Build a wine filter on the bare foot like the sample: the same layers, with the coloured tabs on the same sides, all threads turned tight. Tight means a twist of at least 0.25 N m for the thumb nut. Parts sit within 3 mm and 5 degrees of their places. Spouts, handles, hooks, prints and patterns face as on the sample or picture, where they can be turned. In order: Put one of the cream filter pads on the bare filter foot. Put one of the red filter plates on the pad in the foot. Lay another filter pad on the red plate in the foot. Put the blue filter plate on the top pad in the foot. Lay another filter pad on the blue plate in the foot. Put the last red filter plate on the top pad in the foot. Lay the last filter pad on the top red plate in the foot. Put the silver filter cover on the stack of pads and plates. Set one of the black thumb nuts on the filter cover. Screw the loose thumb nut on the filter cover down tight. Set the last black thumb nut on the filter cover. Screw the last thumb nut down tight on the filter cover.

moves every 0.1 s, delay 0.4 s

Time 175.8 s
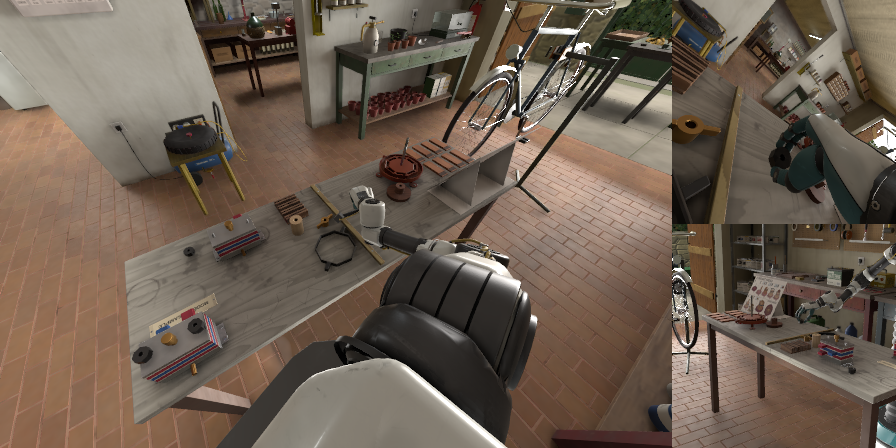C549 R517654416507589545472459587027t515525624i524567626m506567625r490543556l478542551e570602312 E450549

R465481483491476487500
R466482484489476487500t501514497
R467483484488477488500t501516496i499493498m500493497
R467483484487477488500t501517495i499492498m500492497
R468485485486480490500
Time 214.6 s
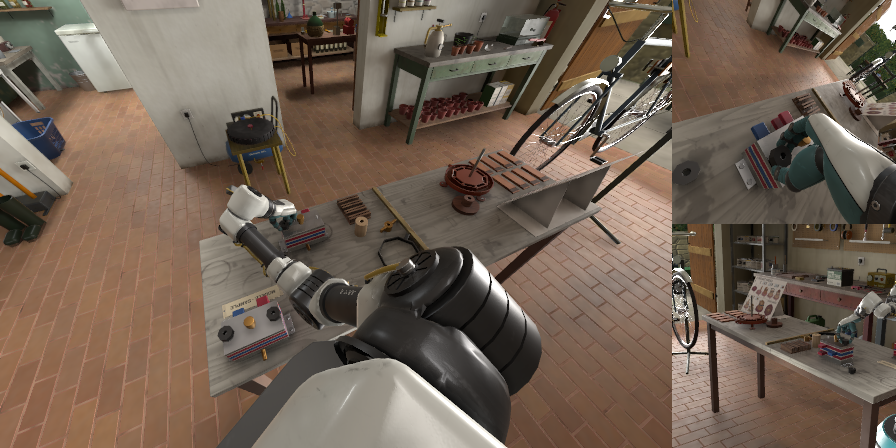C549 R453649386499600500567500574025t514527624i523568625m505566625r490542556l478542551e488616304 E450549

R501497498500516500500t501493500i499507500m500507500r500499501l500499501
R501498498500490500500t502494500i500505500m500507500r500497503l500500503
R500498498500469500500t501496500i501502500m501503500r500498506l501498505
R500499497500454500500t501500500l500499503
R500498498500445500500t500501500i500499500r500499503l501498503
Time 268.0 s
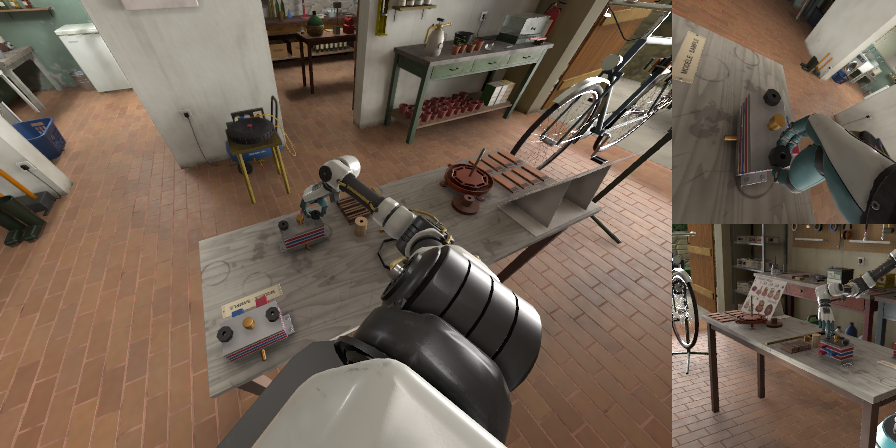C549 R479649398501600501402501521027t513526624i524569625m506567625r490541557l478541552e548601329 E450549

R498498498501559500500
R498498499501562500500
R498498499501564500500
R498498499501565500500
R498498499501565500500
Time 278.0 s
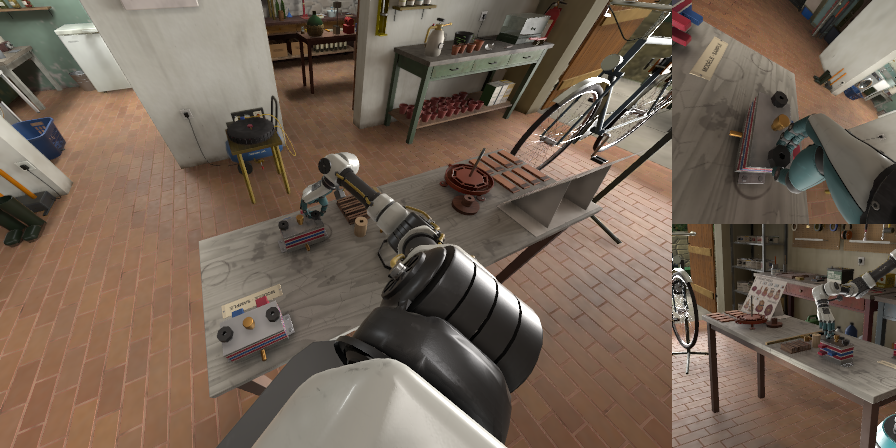C549 R479649398502600501400502506024t513526624i523567626m505564624r490541557l478541552e545601330 E450549

R498498497501555501500
R497498497502560501500
R497498497502563501500
R497498498502565501500
R497498499502565501500
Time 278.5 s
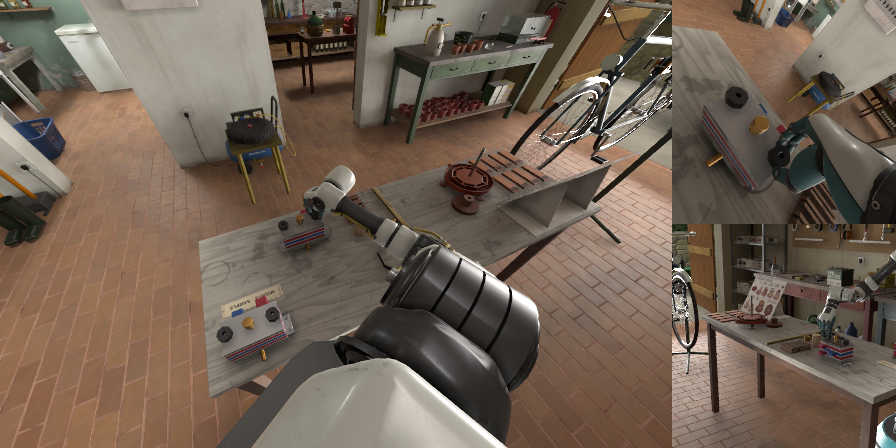C549 R479649398502600500427501568024t514527624i524567626m505564624r490542556l478542551e549609320 E450549

R497498499502565500500
R497498500502564500500
R497498500502565500500t506522493i498487496m500491496r500501500
R497498501502565500500t501504499i500498499m500498499r500501500
R498498501502556500500t500498500i500502500m500502500r500499500
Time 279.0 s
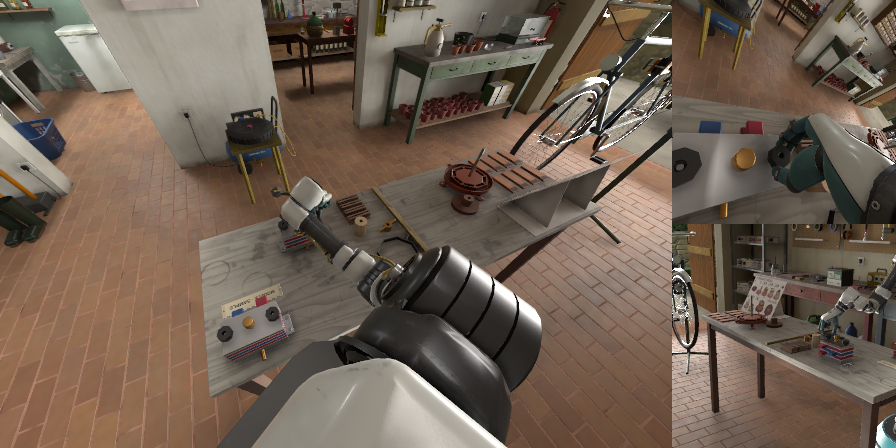C549 R480649398501600500526500596024t514526624i524567626m505564624r490542556l478542551e521620312 E450549

R498497501502533500500t501496500i500503500m500503500r500499500
R499498500502504500500t502492500i500507500m500506500r500499501l500499501
R500498500501473500500t503493500i499506500m501507500r500499502l500500503
R502498499501452500500t501497501i499503500m501507500r500499506l500499503
R502498499500441499500i500499500m501502501l501498506
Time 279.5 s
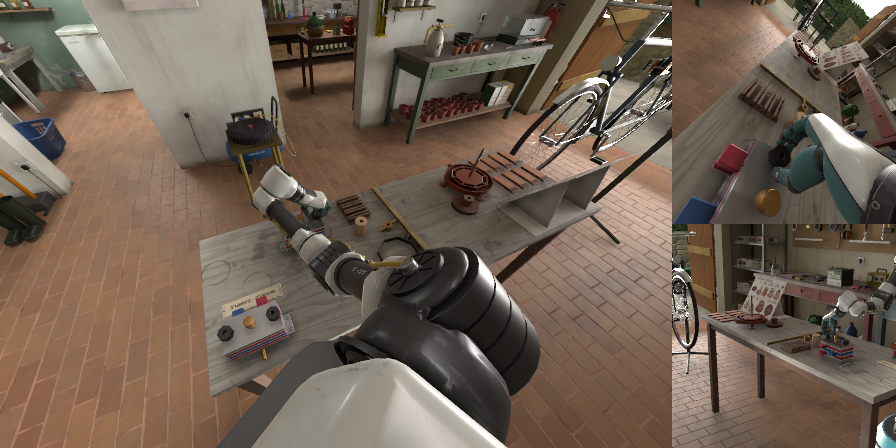C549 R480649398501600500596499529027t512525624i525569626m505567625r490542556l478542551e496609321 E450549

R501498498501437499500i500499500
R500498499500436499500t500501500m500498500r500500502l500500503
R500498499500435500500r500500502l500500502
R500497500500436500500
R500498499500437500500r500500502
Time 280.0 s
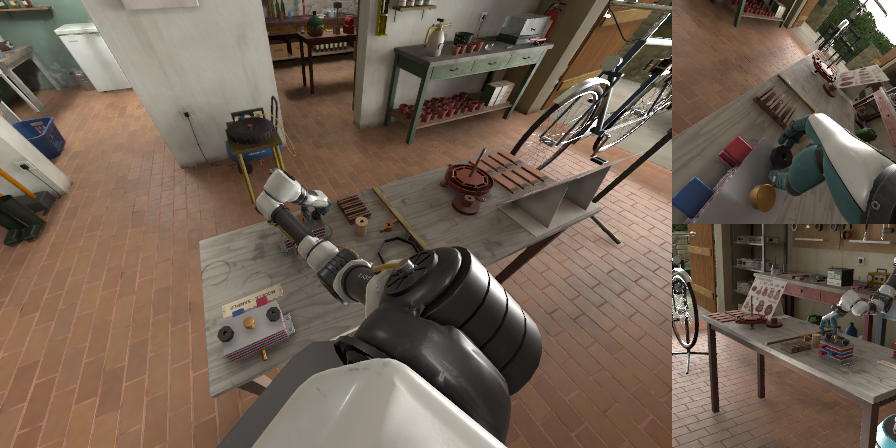C549 R480649398500600500577499564042t515519624i524575626m506576625r490541561l478540555e505616315 E450549

R500498499500438500500
R500498498499440500500r500500502
R500497499499444500500
R500497499499449500500
R500498500499452501500
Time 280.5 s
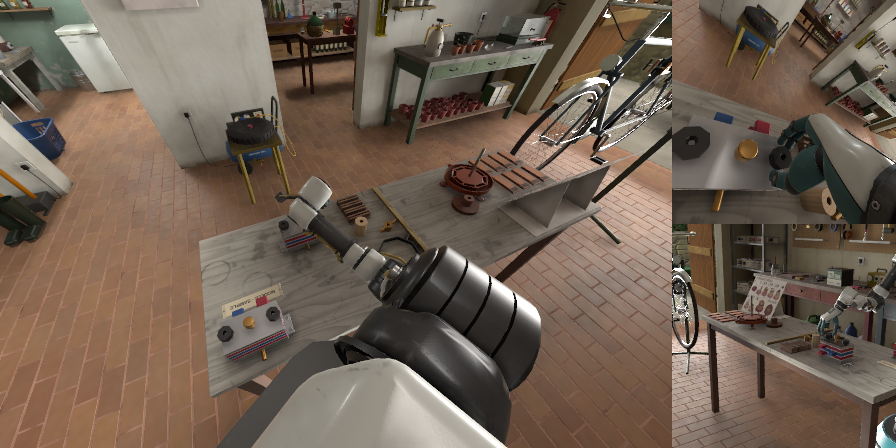C549 R479649398501600501494499600040t515519625i524574626m506574625r490541564l478539559e535618314 E450549

R500498500499453500500
R500498501499453500500
R500498501499451500500
R499498500499450500500
R499497499499450500500t500505500i500494500m500495500
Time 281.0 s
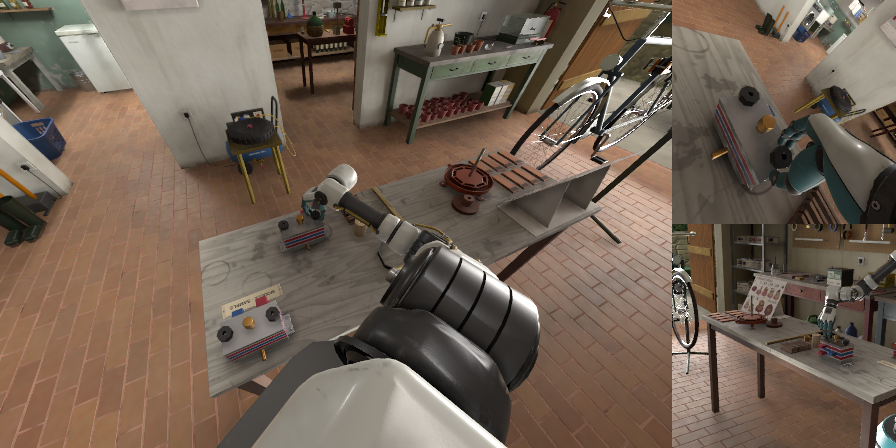C549 R479649397502600501417501556040t515519625i524574626m506574625r490540566l478539559e551605324 E450549

R499497498500454500500
R499498499500458500500t500505500i500494500m500495500
R500498498500463499500t500505500i500494500m500495500
R500498496499475499500t500505500i500498499m500501500
R501498496500488499500t500507498i499494498m500499499r500500499
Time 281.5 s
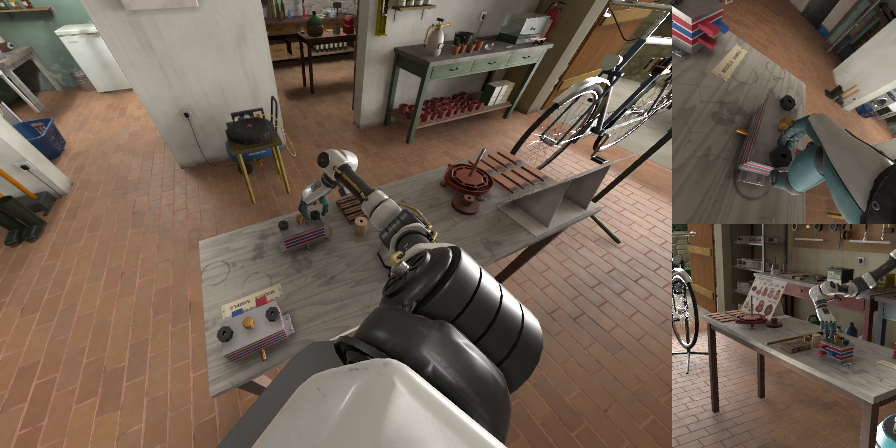C549 R479649398501600501404501473037t515521625i524573626m506573625r490540566l478539559e534599335 E450549

Rt502521494i498488497m500493497r500500497l501500498
Rt504533487i498482494m500486494
Rt505535485i498480493m500484493r500500497l501500497
R501498498501508499500t505536485i498480493m499484493r499500497
R501498498501521499500l500500498
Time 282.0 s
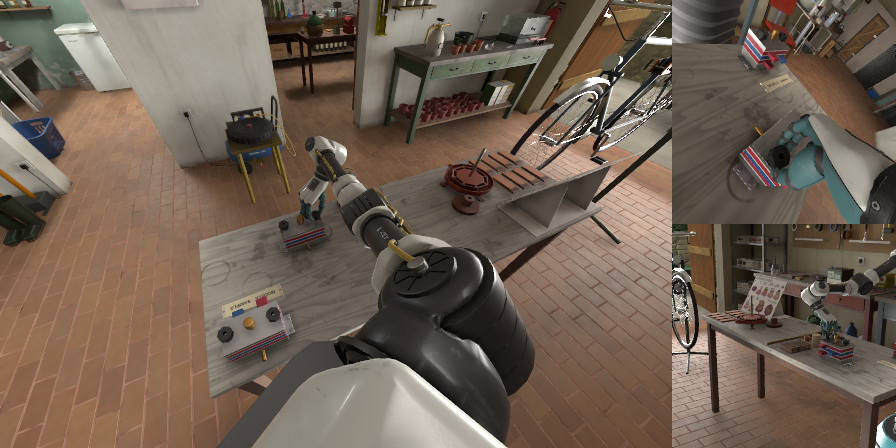C549 R479649398500600500427500431028t515525625i524569626m506566625r490540566l478539559e515591341 E450549

R502498498501534500500t506536485i497481494r500500497l500500498
R501498498501540500500t508536485l500501498
R501498498501545500500m500484493r500501497l500501498
R501498498501549500500
R500498497501550501500r500501498l500501498
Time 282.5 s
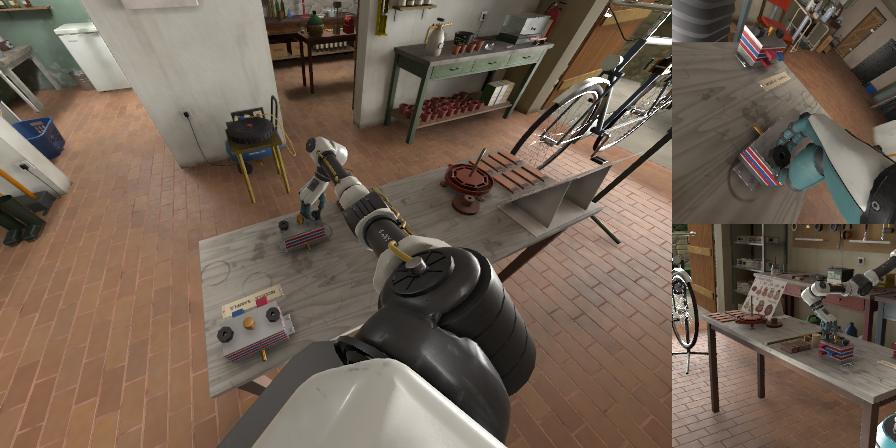C549 R479649398501600501422501438024t513527624i525567625m506565625r490540562l479539556e519594339 E450549

R500498497501549501500
R499498497501549501500
R499498497501548501500t511536485r499501499l500501499
R499498497501548501500
R499498497501550501500
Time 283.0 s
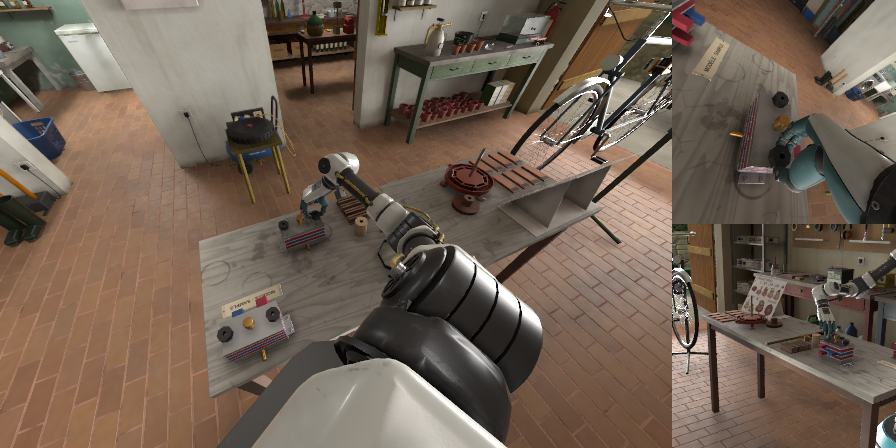C549 R479649398502600501400502496024t512527624i525567625m506565625r490541558l478540553e544601331 E450549

R499498498501555501500
R498498498501560501500t512536485i496481494r500501499
R498498498502563500500
R498498498501565500500
R498498499501566500500t513536484
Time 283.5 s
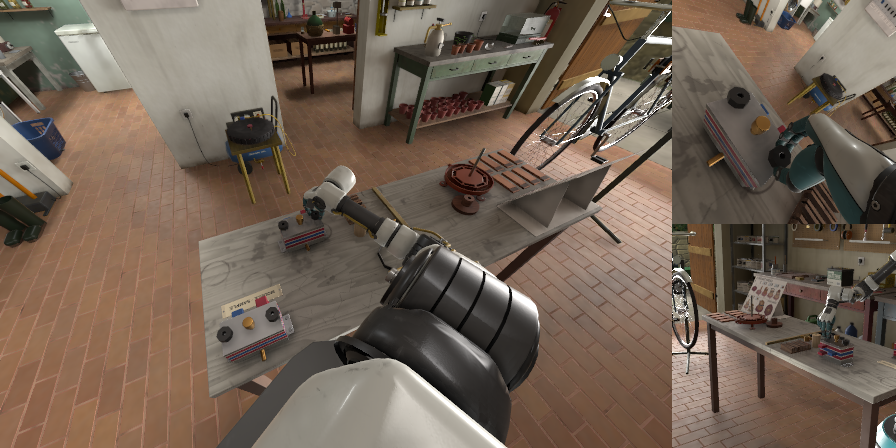C549 R479649398501600500431501573024t511527624i525567625m507565625r490542557l478542551e549609320 E450549

R498498499501566500500
R498498499501565500500
R498497500501566500500t510525492i498487496m499488495
R498497500501566500500t503506499i499497499m500497499
R499497499501560499500t502498500i500502500m500501500
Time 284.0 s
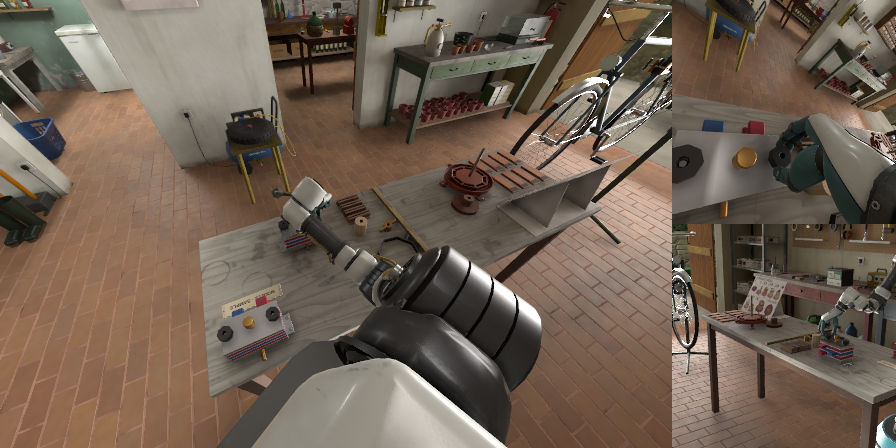C549 R480649398500600500513500599024t511527624i524567626m507566625r490543556l478542551e523620312 E450549

R500497498501538499500t505496500i499504500m500502500
Rt508491501i499508500m499504500r500500501l500500501
R500497498500503500500t511491501i499509500m499506499r500498504l501498503
R501497498500499500500t506495501m499505500r500499503l501497504
Rt503499501i500501500m500501500r500498506l500499504
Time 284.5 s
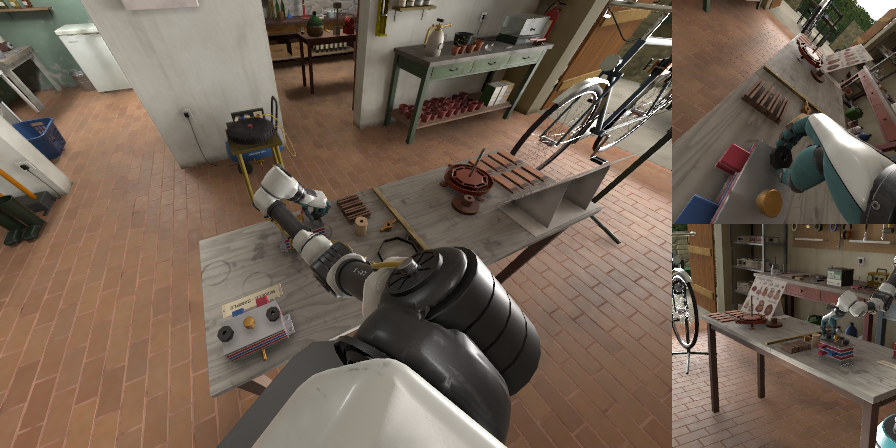C549 R480649398500600501595500532025t504527623i524566625m507569625r490543556l478542551e496610320 E450549

R500498499500492500500t501501500i500498500l500500503
R500499499500474500500t500502500r500500504l500500503
R500499499500454499500r500500502
R501499498500441499500r500500502l501500502
R501497498500437499500r500500502
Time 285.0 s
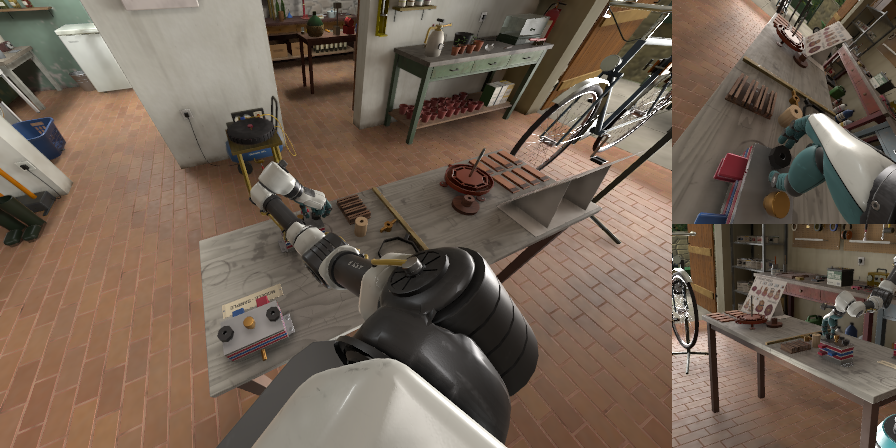C549 R480649398501600501598499519043t515518624i523576625m506575625r490541560l478540555e494607322 E450549

R501498499500436499500
R500498499500436500500l500499501
R500498499500436500500
R500498499499436500500
R499498499499438500500
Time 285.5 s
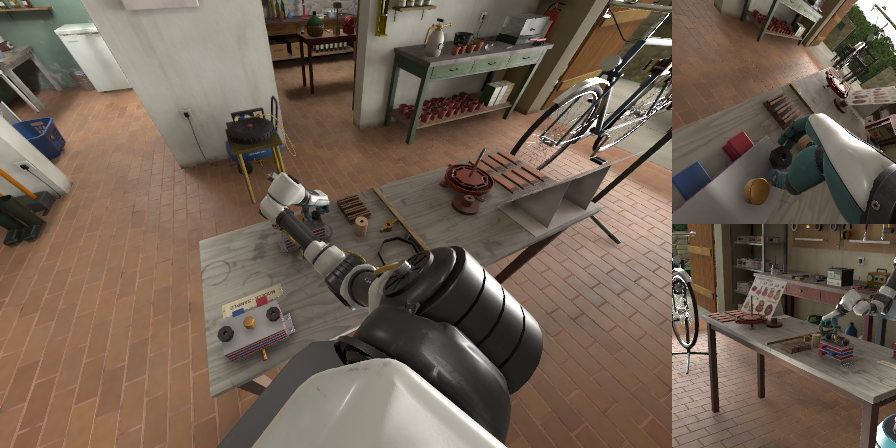C549 R480649398501600501563499578039t515520624i523574625m506574625r490540565l479540559e509618313 E450549

R499498499499439500500
R499498499499444500500
R500498499499449500500
R500498500499453501500
R500498500499453501500
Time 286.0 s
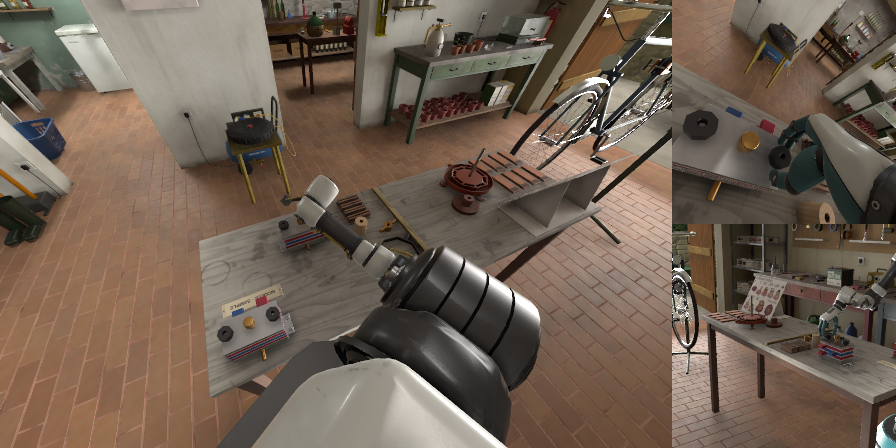C549 R479649398502600501466500594039t515520624i523574625m506574625r490540566l478539560e540616315 E450549

R500498501499453500500
R500498500499451500500
R499497500499450500500
R499497500499450500500t500505500i500495500m500495500
R499498499499453500500
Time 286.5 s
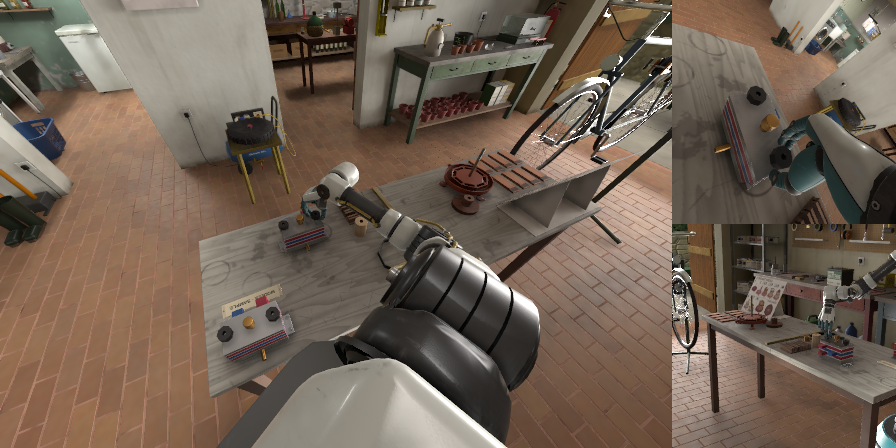C549 R479649397502600502407501537039t515520624i523574625m506574625r490540566l478539560e551603326 E450549

R499498498500458499500t500505500i500495500m500495500
R500498497500462499500t500501500i500499500m500495500
R500498497500474499500t500504499i500497499m500499500
R500498496500487499500t501518495i499490497m500494497r500500498l501501498
Rt502530489i498484495m500489494r500500497
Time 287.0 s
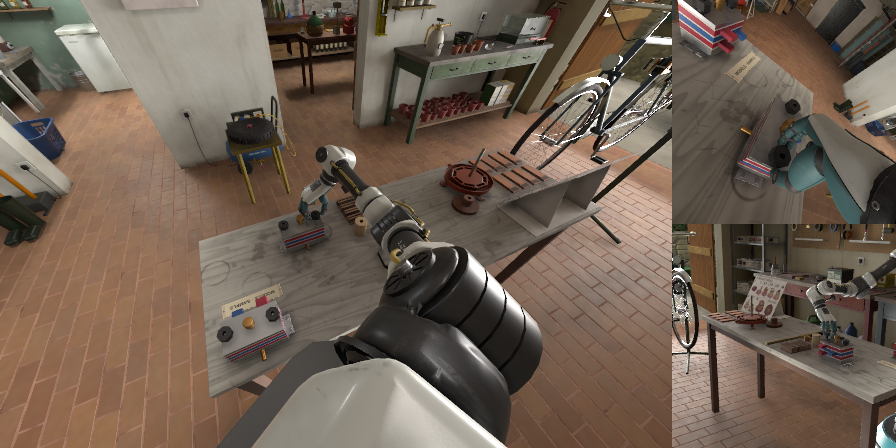C549 R479649398501600501408501461032t515523624i523571626m506570625r490540566l478539560e530598336 E450549

Rt503534486i498482494m500487493r500500497l501500497
R501498496500500499500i498483495r500500497l501500498
Rt503534487i498482495m499486494r500500497l501500498
Rr500500497l500500498
Rt503534486r500500497l500500498
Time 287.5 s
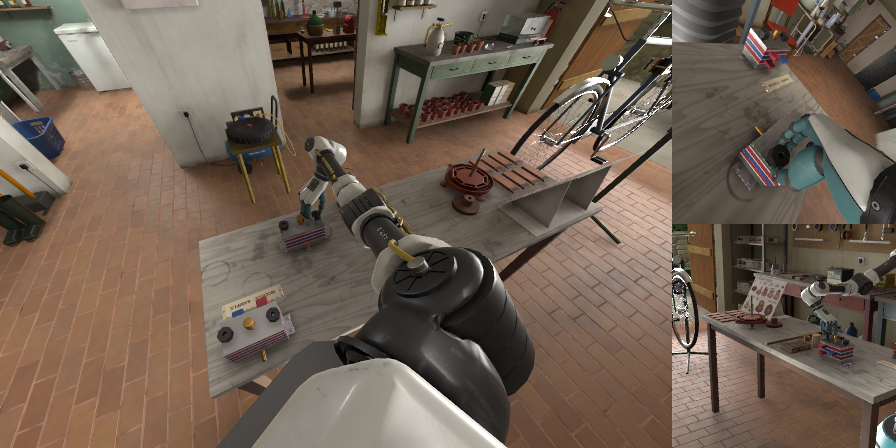C549 R479649398500600501428501430025t516526624i523568625m506565624r490540564l479540558e515591340 E450549

R501498497501507499500
R501498497501520499500r500501497l500501498
R502498497501533500500
R502498497501540500500
R501498498501545500500t508534486r500501499l500501498
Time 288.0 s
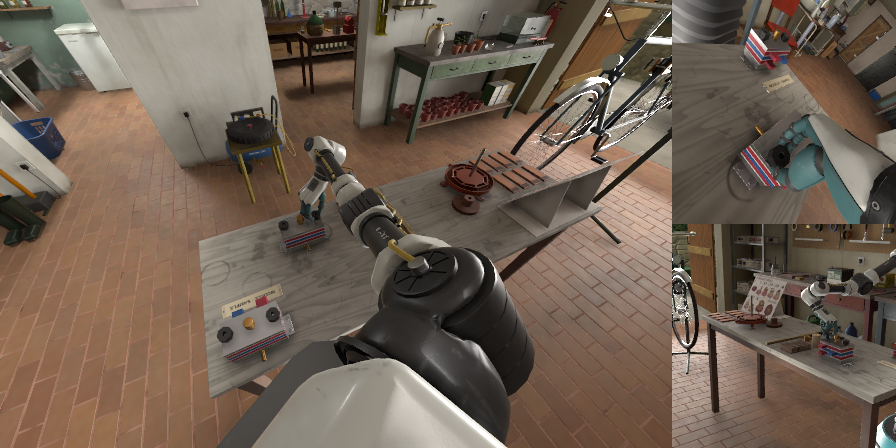C549 R479649398500600501429501430024t515527624i523568625m505564624r490540560l479540554e514591341 E450549

R500498499501549500500t512534487m500484493
R500498500501552501500t516533487m500482493r500501499l500501499
R500498500501551501500t518534486i497485495m500482492r499501499
R500497500502549501500
R500498500500495500500t526533487m498481492
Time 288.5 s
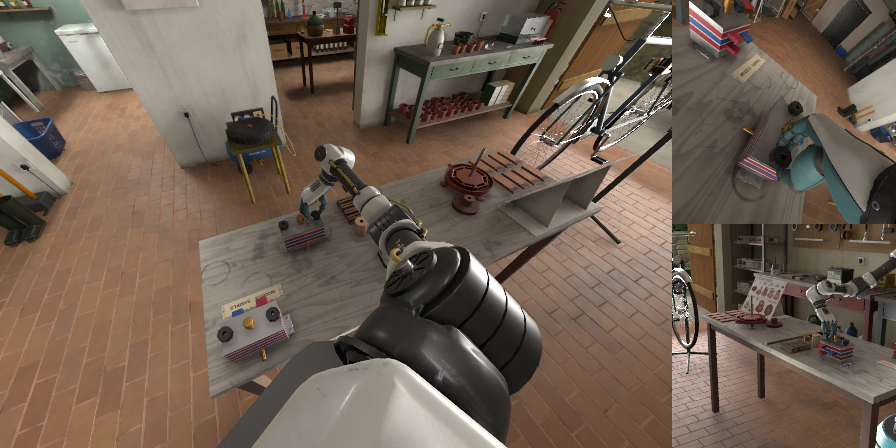C549 R479649397502600501405502470023t506528623i524566625m505567625r490541557l478541552e534599335 E450549

Rt531533487m498479491
R501498501t522534488i496485495m498479492
Rt517535487m498480493
hold
R501499500501504499500
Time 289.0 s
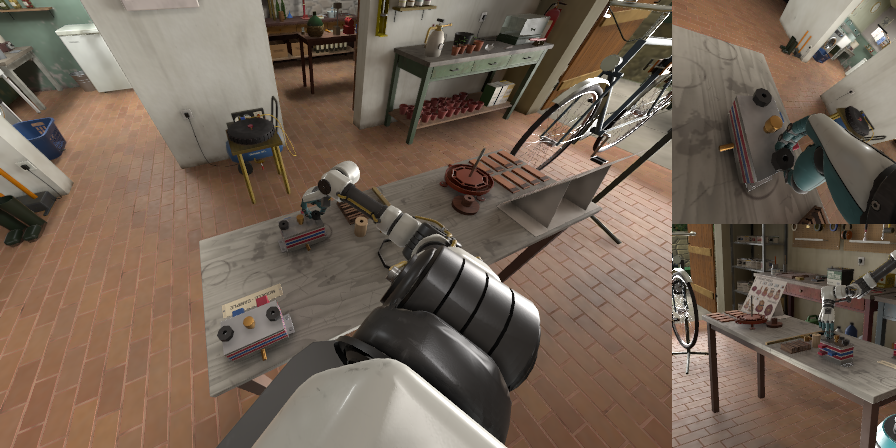C549 R479649397501600500407501536019t495531620i525561624m508568625r490543556l478542551e550603327 E450549

R501499500501517499500t515535487
R500499501501533499500
R500499501501546499500
R501499502501551499500
R502498503502552499500t523534489i497486495m498478492
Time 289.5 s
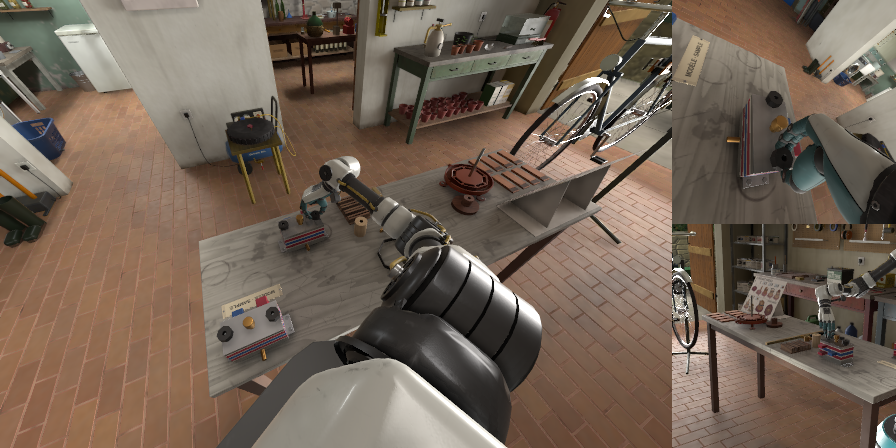C549 R479649397500600499401501512021t499529622i524563625m507567625r490543556l478542551e546601330 E450549

R503498504502544499500
R501498500500484499500t531530491i497491496m498477490
Rt534529492i497494497m498477490
Rt536531491
R502499500
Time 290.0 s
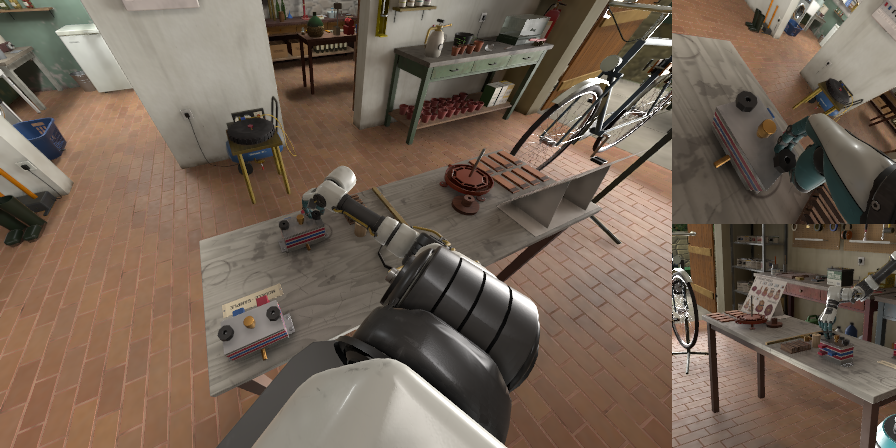C549 R478650397499600498422501563012t488534618i524556624m507567625r490543556l478542551e550608322 E450549

Ri496488494m499477490
R500500500501511499500
R499500501500529499500
R499500502500546499500
R499500503500557499500t534534488m495476490
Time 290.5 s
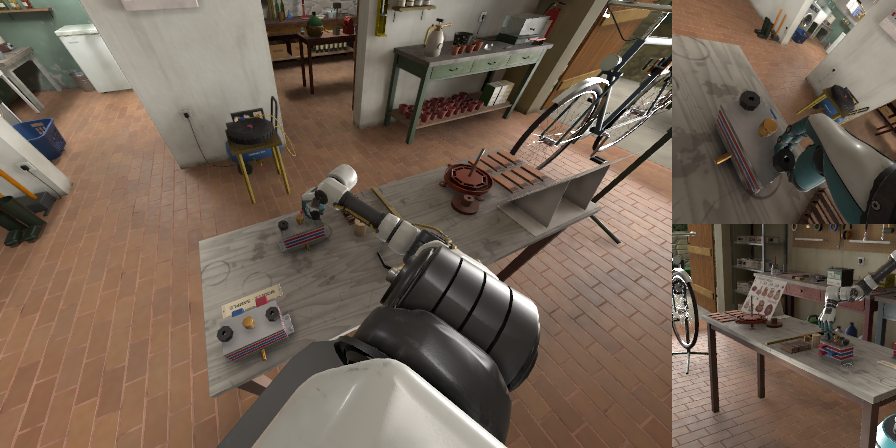C549 R478649396499600498418500557015t490533619i525558624m507567626r490543556l478542551e550606324 E450549

R500499504501556499500
R500498499500494500500t539530490i497492497m496476489
Rt534526494m499480491
hold
Rt532529493i498493496m497482492
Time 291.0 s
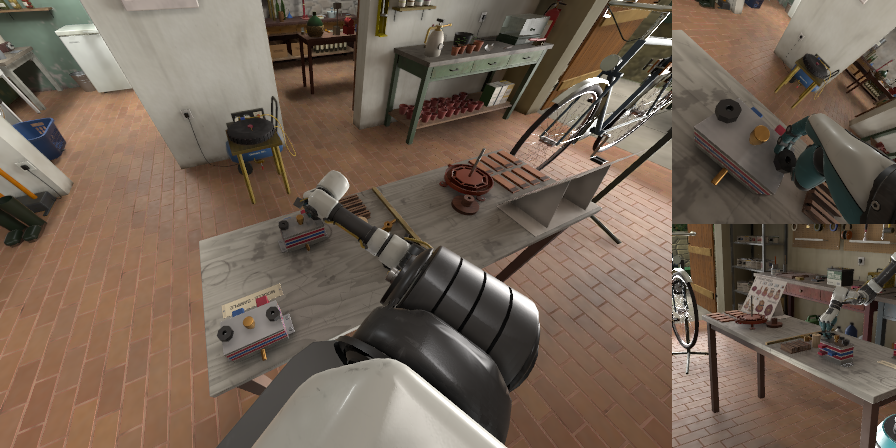C549 R477650397497600498452501588007t485538616i524553622m509566625r490543556l478542551e543614318 E450549

hold
R500499500500503498500t529528492i497489494
R500499501500520498500
R501499503501541498500
R501499505501557498500i498491496
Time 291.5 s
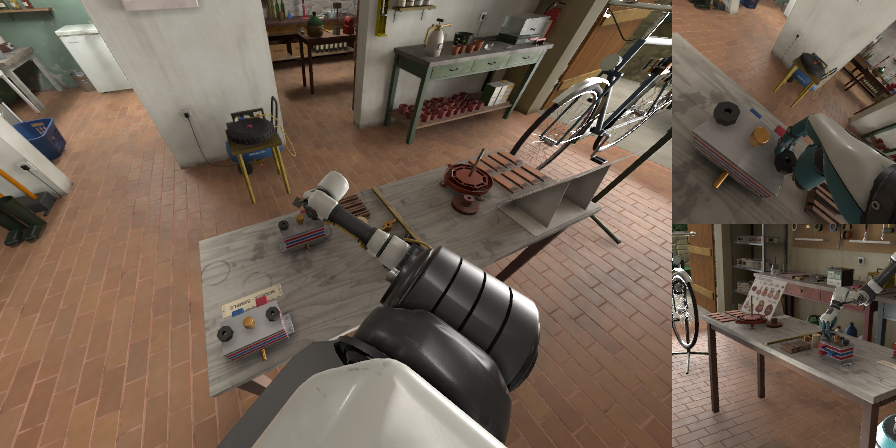C549 R476650397496600498447500585008t485537616i523554623m508565626r490543556l478542551e545613318 E450549

R503498505501561498500t532528494i498492497m498478492
R501498497500483500500t536526496i499496499m497479492
hold
hold
Rt536527495i500497498
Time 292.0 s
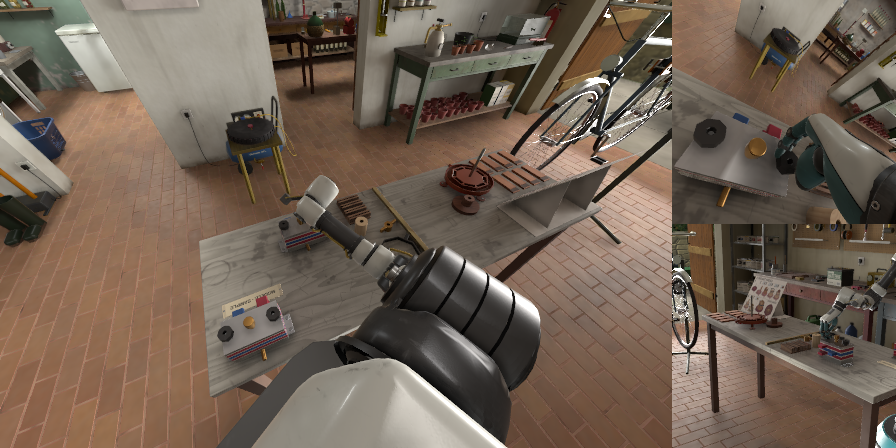C549 R476650398495600499484500599000t480541613i522547620m508564625r490543556l478542551e534619314 E450549

Ri499492495
R500500500499510498500
R500500501500527498500
R501500503500544498500
R502500504500553498500t536528493i498497498m500478489
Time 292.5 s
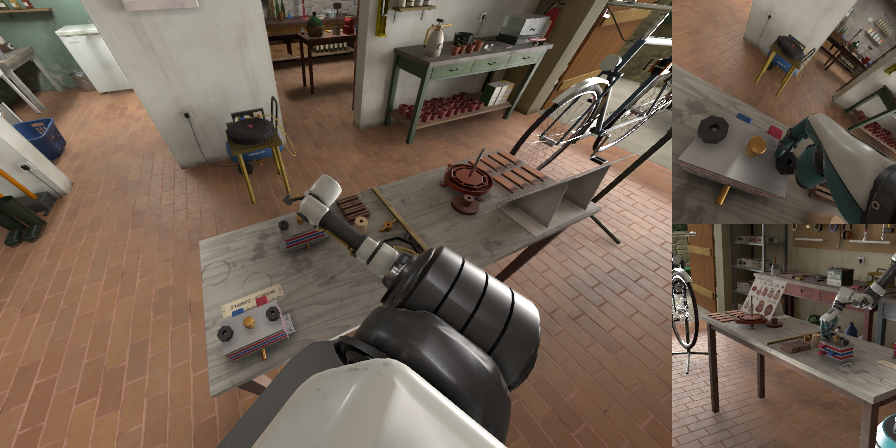C549 R476649398494600499469499595002t481539614i522549622m505564627r490543556l478542551e539616315 E450549

R500498497500489500500
Rt536522497i500502501
R500497495
Rt535527494i498493497m494478490
hold
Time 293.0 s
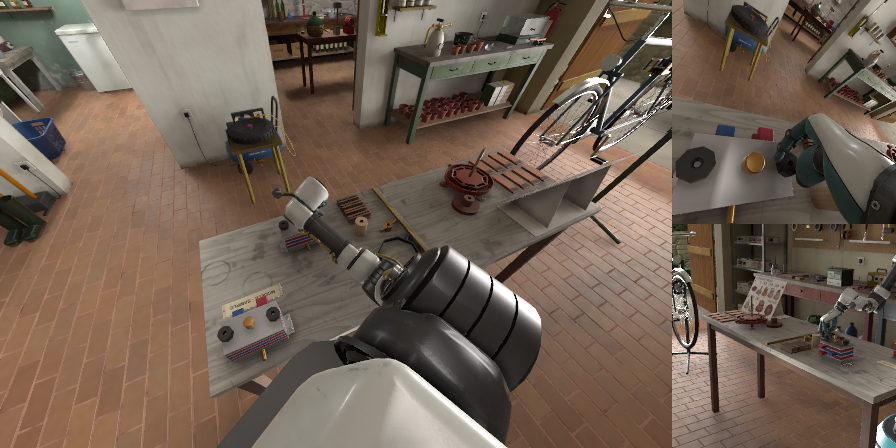C549 R476650399495600501512499599000t480545612i521542618m509562626r490543556l478542551e525620312 E450549

R498499500500506498500t534529493i498489495m497476489
R501500501500526499500t536531493i499492497m502475488
R502500501500541499500
R502499500500541499500
R501499499500531499500t537528494m497475488
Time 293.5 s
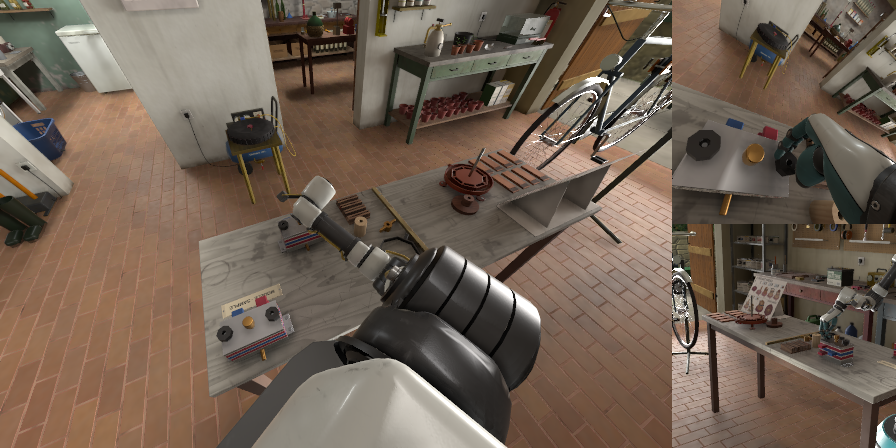C549 R475649398493600500485499599000t481542614i521547621m505564627r490543556l478542551e533618314 E450549

R502499499500523499500
R501499499499520500500i500500501m496474487
R502499498499520499500
R502499498499525499500
R503499498499538499500
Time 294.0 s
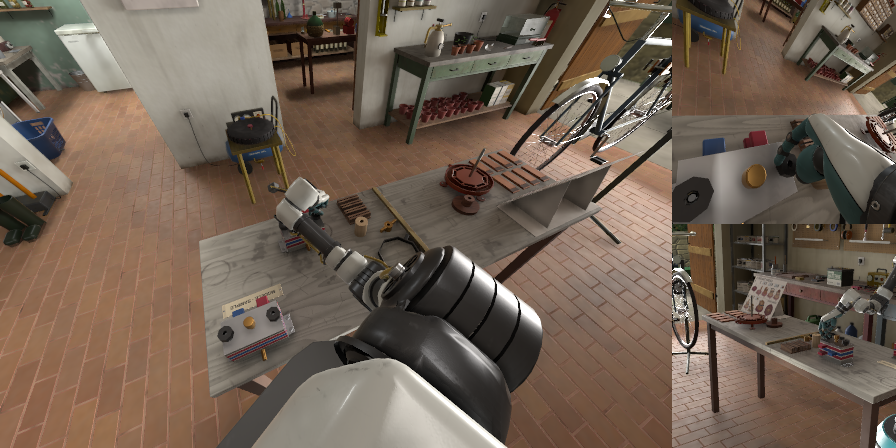C549 R477649400495600504528498596000t481549611i520538618m510561627r490543556l478542551e520620312 E450549

R503499498499547499500t531518497i501506504m496477488
R503498497499542499500t530504505i503518508m497488493r500500502l501499502
R501499495500484499500t512471513i504525508m498507498r501498506l501499503
Rt506460514i503531506m497515499l501498507
Rt506460514i502521503m498517500r500498507
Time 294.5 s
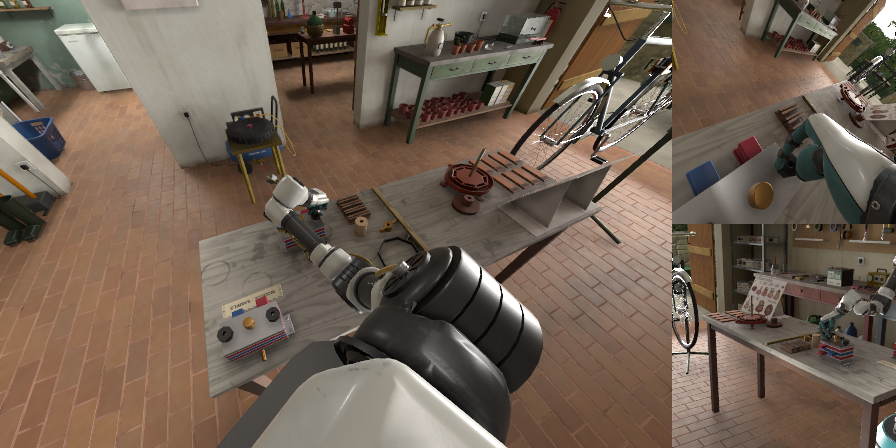C549 R477649401496600506565498576000t483556610i519531614m509559627r489543556l478542551e508618313 E450549

Rt504459512i501514501l500499504
Rt505457509m500504500r500500502
R494507496498503500500t503477510i500494500m500494500r500500501l500500501
R496508495498518500500t502484508i500494500m500494500r500500501
R500510495498536500500t501473506i500503499m500501499
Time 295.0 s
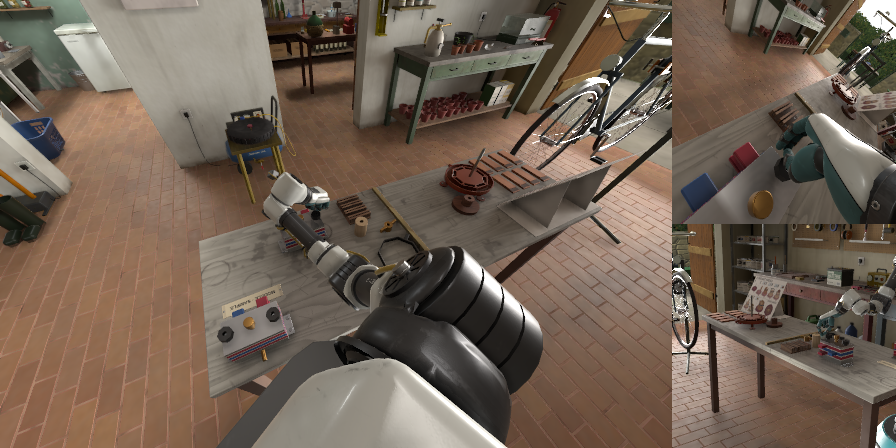C549 R478648402496600508567497574000t509555614i523564625m507567626r490541562l479540556e509618314 E450549

R503511497498548500500t501466506i500507500m500505500
R504511497498548500500t500462505
R501511496498531500500t499461504
R498512496498508499500t500462503
R493513496498479500500t500463503
